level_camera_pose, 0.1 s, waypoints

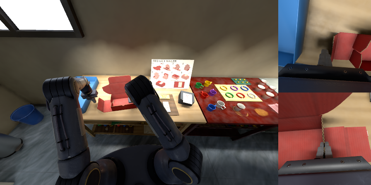R -41 714 523, -6 86 50, 99 -2 16, 3. L -387 659 476, 5 100 0, 99 -5 16, 0. Base. Head -9 49. Camera 742, 0 75 66, 100 0 0
R490678381494586550599498516003 L403665369505600500599495516000 B500500500 E500500

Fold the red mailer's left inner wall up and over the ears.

R490679381496586550599495516000 L398675369499600500599501516000
